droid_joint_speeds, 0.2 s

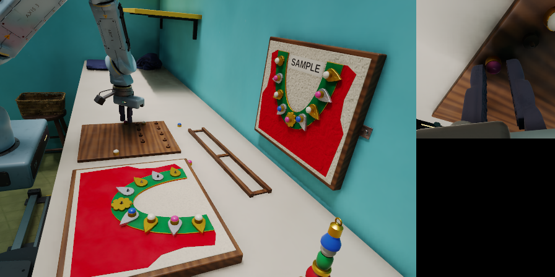R joints 8 38 37 126 -56 34 11, 438 143 31, 0 1 -100, 72 -70 0, 20. Torso joints 480. Base. Camera 370 -805 385, 36 84 -41, 93 -36 8

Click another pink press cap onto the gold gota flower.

[0.00, 0.00, 0.00, 0.00, 0.00, 0.00, 0.00, 0.99, 0.000, 0.000, 0.000, 0.00]
